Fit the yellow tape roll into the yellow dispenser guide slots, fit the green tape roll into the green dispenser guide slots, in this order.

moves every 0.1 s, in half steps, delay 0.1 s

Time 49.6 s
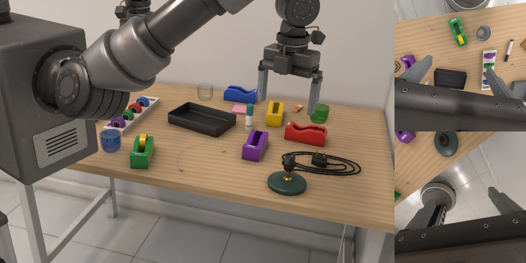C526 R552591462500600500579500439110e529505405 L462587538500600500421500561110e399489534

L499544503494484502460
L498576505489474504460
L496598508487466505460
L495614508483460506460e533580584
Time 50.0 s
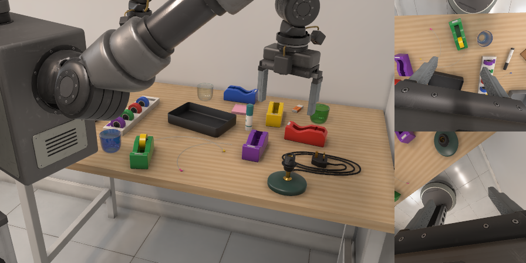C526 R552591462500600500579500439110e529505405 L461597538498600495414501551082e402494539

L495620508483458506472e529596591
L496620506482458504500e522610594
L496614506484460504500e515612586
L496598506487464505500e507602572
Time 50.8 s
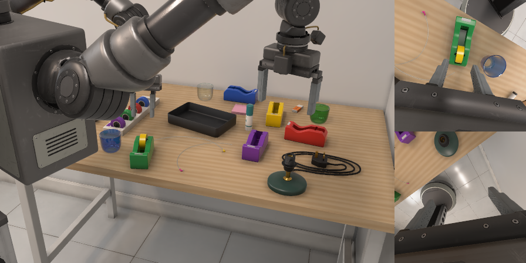C526 R552591462500600500579500439110e529505405 L460636541499597474400500505047e408532569

hold
hold
hold
hold
L500518489
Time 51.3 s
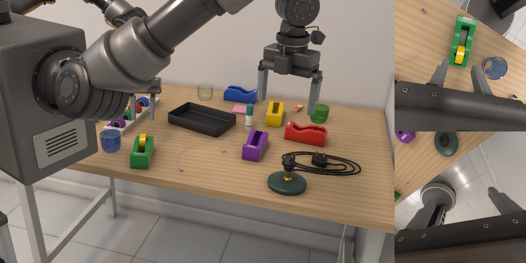C526 R552591462500600500579500439110e529505405 L460637541499597474400500504047e408533569

L501536480499500498493
L501548478
L501548487500500500489
L500544494
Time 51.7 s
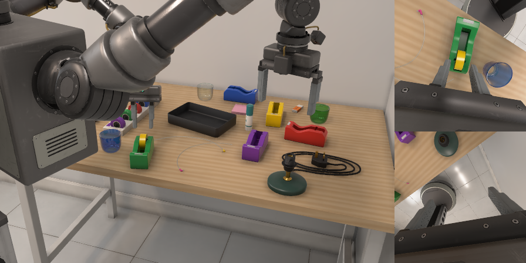C526 R552591462500600500579500439110e529505405 L460644538499597474400500504036e410537570

L499536498e508534505
L500522500e501524508
hold
hold
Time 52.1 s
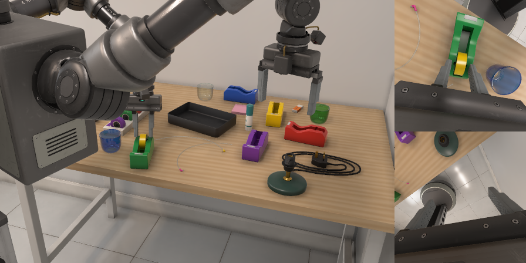C526 R552591462500600500579500439110e529505405 L460650537499597474400500504036e412543570

L498500501502500499473
hold
hold
hold
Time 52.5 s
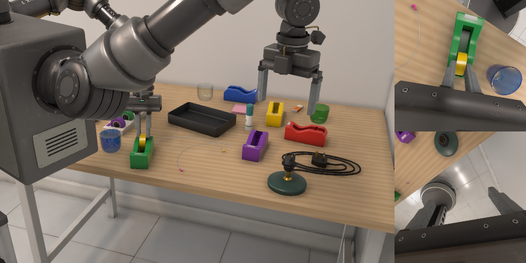C526 R552591462500600500579500439110e529505405 L460650537499597475400500504018e412543570

hold
hold
L500478500
L500452500
L500424500
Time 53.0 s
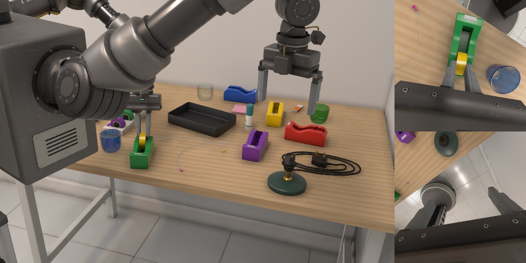C526 R552591462500600500579500439110e529505405 L460646537499597475400500504018e411540570

L499410498
L499406498
L499416498498500501500
L500436500
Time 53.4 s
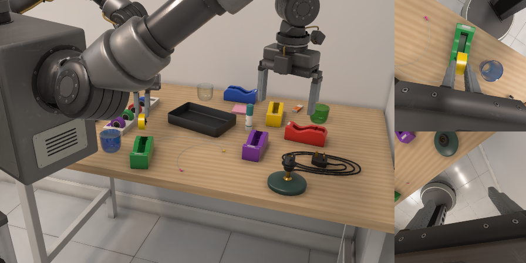C526 R552591462500600500579500439110e529505405 L460629537500597475400501504018e406528569

L500456500
L500478500
L500492500
hold
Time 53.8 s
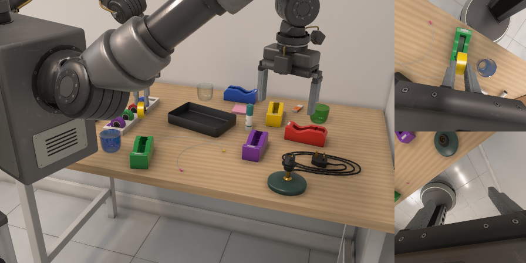C526 R552591462500600500579500439110e529505405 L460623537499597474400500504018e405525568

hold
hold
B503500494
B507500483
B512500469
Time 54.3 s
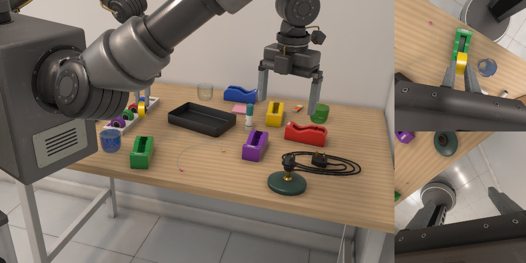C526 R552591461500600500578500438110e529505405 L461623537499597474400501505018e405525568

R504502499 B516499457
R503502497 L504500499 B521499447
B524499439
R501500497 L502500499 B527498432
